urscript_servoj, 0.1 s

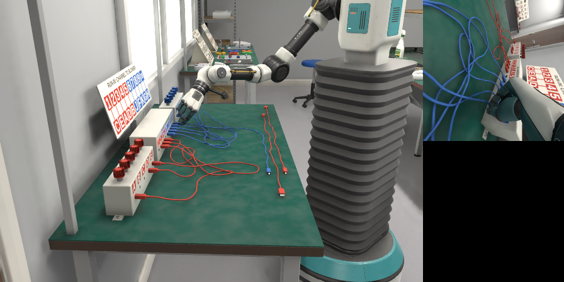R joints 29 22 68 35 -51 -70, 622 -411 44, 40 -40 -82, 70 71 0, 0, tips 15 39 126, 17 53 126, 6 44 74, -10 40 66, -21 40 59. Torso joints 387. Base. Camera 1499 764 507, -62 -70 -35, -75 66 -1
servoj([0.4996, 0.3760, 1.1955, 0.6062, -0.8895, -1.2222])
rq_move(255)
set_thumb([0.015, 0.039, 0.126])
set_index([0.017, 0.053, 0.126])
set_middle([0.006, 0.044, 0.074])
set_ring([-0.010, 0.040, 0.066])
set_little([-0.021, 0.040, 0.059])
set_torso([0.387])
set_base([0.000, 0.000, 0.0000])

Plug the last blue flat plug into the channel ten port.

servoj([0.5008, 0.3760, 1.1935, 0.6070, -0.8888, -1.2236])
set_thumb([0.015, 0.047, 0.123])
set_index([0.018, 0.045, 0.124])
set_middle([0.006, 0.044, 0.071])
set_ring([-0.010, 0.040, 0.063])
set_little([-0.021, 0.040, 0.057])
